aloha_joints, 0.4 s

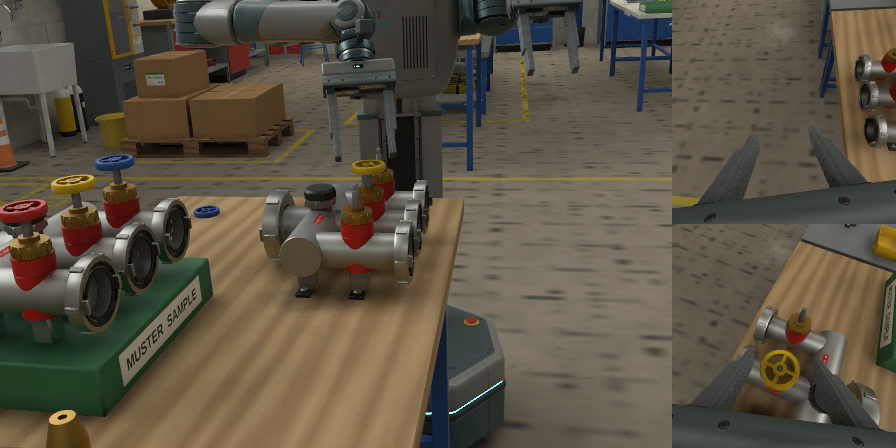R joints 95 26 -93 100 -120 75 72, 754 -71 208, 59 6 -80, 10 -99 0, 82. L joints 121 58 -104 133 74 -79 -102, 584 278 312, 61 1 -79, 3 -100 0, 70. Torso joints 693. Base. Camera 1989 -26 513, -94 -8 -33, -6 100 -6
[2.120, 1.011, -1.812, 2.319, 1.288, -1.381, -1.777, 0.54, 1.665, 0.461, -1.623, 1.741, -2.100, 1.317, 1.263, 0.64, 0.693, 0.000, 0.000, 0.000]

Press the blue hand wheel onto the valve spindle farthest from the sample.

[2.124, 1.010, -1.810, 2.317, 1.293, -1.383, -1.779, 0.54, 1.701, 0.661, -1.639, 1.986, -2.084, 1.317, 1.268, 0.64, 0.691, 0.000, 0.000, 0.000]
